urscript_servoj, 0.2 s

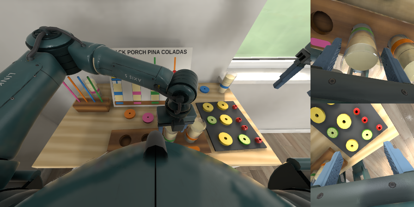R joints 122 84 -95 112 -76 114 -124, 338 -413 269, -1 0 -100, -43 -90 0, 72. L joints 97 3 -96 112 -85 82 -66, 283 -60 110, 0 1 -100, 9 -100 -1, 70. Torso joints 429. Base. Head 0 50. Camera 106 0 472, 64 0 -77, 0 -100 0
servoj([2.1362, 1.4643, -1.6525, 1.9510, -1.3193, 1.9963, -2.1617]) # right
rq_move(88) # right
servoj([1.6958, 0.0572, -1.6834, 1.9630, -1.4901, 1.4321, -1.1554]) # left
rq_move(93) # left
set_torso([0.429])
set_base([0.000, 0.000, 0.0000])
set_head([0.0015, 0.8715])

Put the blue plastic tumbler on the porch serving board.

rq_move(88) # left
set_base([0.000, 0.000, 0.0001])
